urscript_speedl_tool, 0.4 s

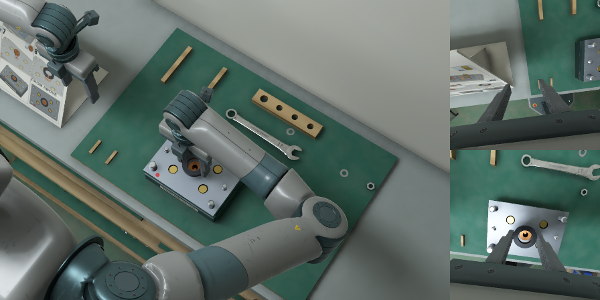R -111 1558 652, 0 100 0, 82 0 -57, 55. L -368 1483 810, -1 100 0, 82 1 -57, 68. Base. Camera 1658, -2 92 40, 100 3 0

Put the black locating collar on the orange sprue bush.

speedl(in_tool([-0.001, 0.000, 0.040, 0.00, 0.00, 0.00]), a=5) # right
rq_move(164) # right
speedl(in_tool([0.000, 0.000, 0.000, 0.00, 0.00, 0.00]), a=5) # left
rq_move(119) # left
set_base([0.000, 0.000, 0.000])
